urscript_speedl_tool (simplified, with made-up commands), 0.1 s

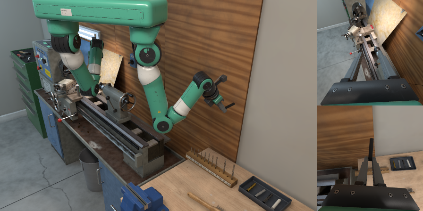R 293 548 1045, 51 74 44, 49 17 -85, 11. L -402 481 1542, -29 63 72, 92 -3 39, 48. Base. Camera 919, 0 45 89, 100 0 0

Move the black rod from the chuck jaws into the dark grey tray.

right: speedl(in_tool([0.000, 0.000, 0.000, 0.00, 0.00, 0.00]), a=5)
right: rq_move(255)
left: speedl(in_tool([0.000, 0.000, 0.000, 0.00, 0.00, 0.00]), a=5)
left: rq_move(102)
set_base([-0.008, -0.044, 0.01])
